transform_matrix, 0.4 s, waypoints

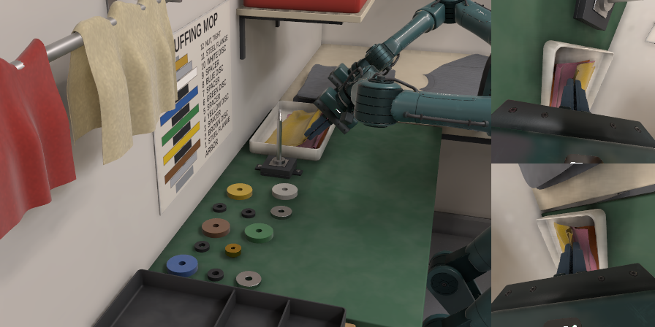R 552 -234 52, 68 0 -73, -73 -1 -68, 3. L 549 -44 48, 67 0 -74, 74 -1 67, 2. Base. Camera 255 1420 700, 27 -85 -44, -95 -30 -1
right matrix: 0.007 -0.731 0.682 0.552 -1.000 -0.005 0.005 -0.234 0.000 -0.682 -0.731 0.052; gripper: 0.003
left matrix: 0.011 0.742 0.671 0.549 1.000 -0.010 -0.005 -0.044 0.003 0.671 -0.742 0.048; gripper: 0.002
base: 0.000 0.000 0.000

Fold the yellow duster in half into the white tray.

right matrix: 0.006 -0.803 0.596 0.542 -1.000 -0.005 0.004 -0.234 0.000 -0.596 -0.803 0.055; gripper: 0.000
left matrix: 0.012 0.809 0.588 0.539 1.000 -0.011 -0.005 -0.044 0.002 0.588 -0.809 0.051; gripper: 0.000
